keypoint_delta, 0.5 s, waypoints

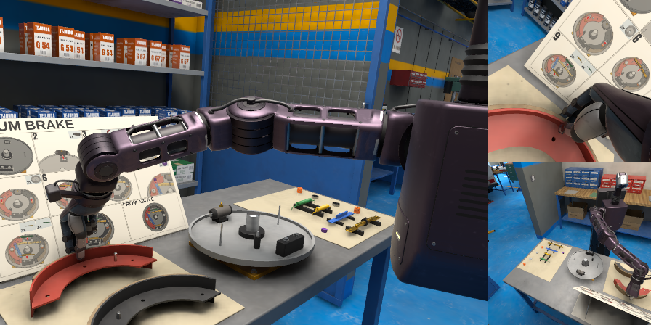R -274 336 640, 13 98 -12, -72 18 67, 2, tips 13 30 104, 21 44 106, 5 45 105, -8 34 50, -17 33 46. Base. Camera 378, 2 22 98, 100 -8 0

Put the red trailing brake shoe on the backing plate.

R534426510506500512508498500t507539474i493478488m498482488r499501497l500501498 B500500500
